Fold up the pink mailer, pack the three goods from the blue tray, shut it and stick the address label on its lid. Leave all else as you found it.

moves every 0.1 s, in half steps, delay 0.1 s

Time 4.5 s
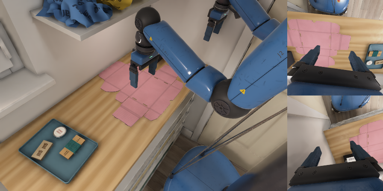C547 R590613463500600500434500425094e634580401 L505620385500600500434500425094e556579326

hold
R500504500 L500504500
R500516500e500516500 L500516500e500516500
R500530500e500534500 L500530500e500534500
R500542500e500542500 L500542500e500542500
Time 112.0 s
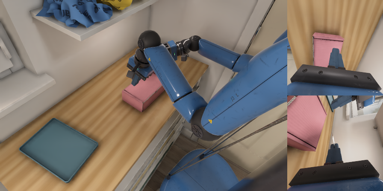C547 R512633433410528466476404486000e623605399 L497638397481597515424476560000e550606326

R498510438501446493500
R506510443500446492500
R514510450500448492500
R515510460501454493500
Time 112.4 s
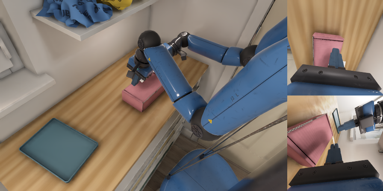C547 R513636420433533433477405476000e612601408 L497638397481597515424476560000e550606326

R510506477501472496500
hold
R501500499
hold
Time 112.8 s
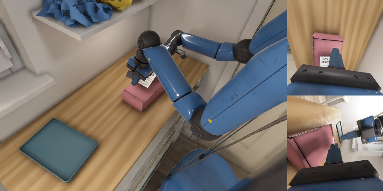C547 R514637417442534426479406473000e608599410 L496638398481597515424476560000e550606326

R499502499
R497512494500498500500
R495524487500496500500 L503502503
R495526490 L512510514500498500500
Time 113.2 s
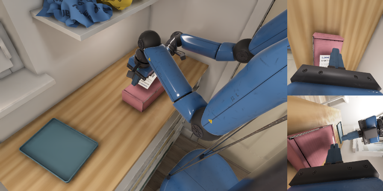C547 R514639416443534425479406473000e608599411 L497638398481597515424476560000e550606326

R497524494 L524518525
R500524500 L527522530500498500500
R503524503 L527524527500498500500
R504522504 L521532522
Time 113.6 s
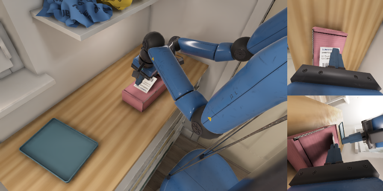C547 R514645415444534425479406473000e605597412 L502643404481597515423476559000e551606328

R502520504 L512538514
R500512503 L506536505
R500504500500500500510 L501530501
R501498499 L500516500
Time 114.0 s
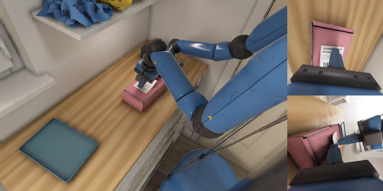C547 R514648416444534425479406473000e604596413 L504650406481597514423476559000e552606327

R501496499
hold
R503500503
R507500510
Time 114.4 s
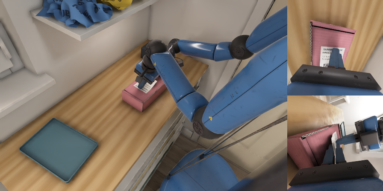C547 R514647416443534425480406473010e604596413 L504650406481597515423476559000e552606327

R515502519
R522502529
R524502533
R515502522
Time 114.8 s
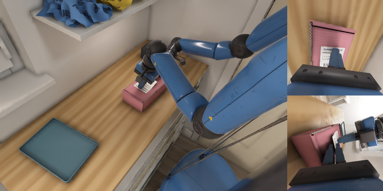C547 R518647421443534425480406473009e605596416 L504650406481597515423475559000e552606327

hold
hold
hold
R518492528503514497500 L503496503
R537482551505530494500 L509488511
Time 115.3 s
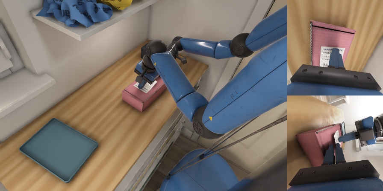C547 R519647422443534425479406473010e608597415 L504650406481597515423476559000e552606327

R549474548508536491500 L518488525
R550466535509538490500 L525494532
R548462522511542485500 L519506520
R542464514511540485500 L506516505
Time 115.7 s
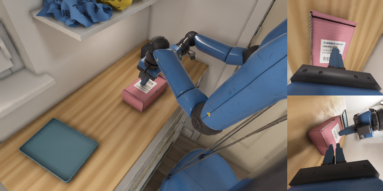C547 R530641433427544447464410475010e626606401 L508649411481597514423476559000e552605331

R524476506508524491500 L499514499
L499504499
R499500501 L503496506
L509488514
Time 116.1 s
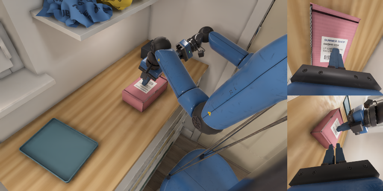C547 R535637433423550461455414477010e630607395 L508651411481597515423476559000e552605331

L519488526
L525494532
L516506521
L506516505
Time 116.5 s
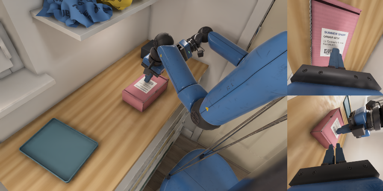C547 R535637434423550460456413477010e630607395 L512649417481597515423476559000e552604335

L500514500
hold
hold
hold
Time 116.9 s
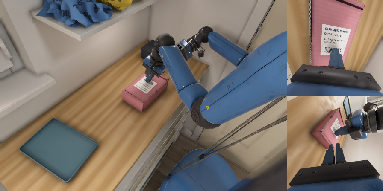C547 R535637434423550460456413477010e630607395 L513651417481597515423476559000e552604335

R499500501
hold
R499500501
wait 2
R503490506500502497540 L494462483500500500540
R506482511503504494540 L484424464500500500540
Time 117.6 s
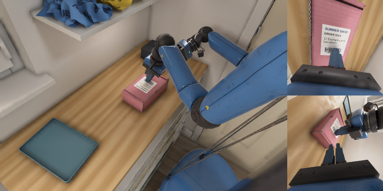C547 R535636434423551461455414477010e630607395 L512647416481597515423476559000e552604334

R508476512503506494540 L470424429500500500540
R510476510503506494540 L460442395500500500540
R509476508503504494540 L456452380500500500540
R507478510503504494540 L453454377500500500540
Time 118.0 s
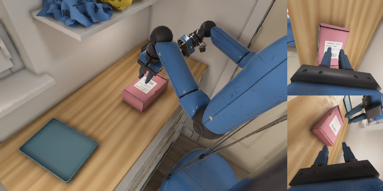C547 R537631437424555465450416477060e630607395 L504633396481597515423475559040e553606323

R509478511503504494534 L451456379500498500540
R509480511503504494500 L455460387499498501539
R505488507 L473474429497500500500
hold
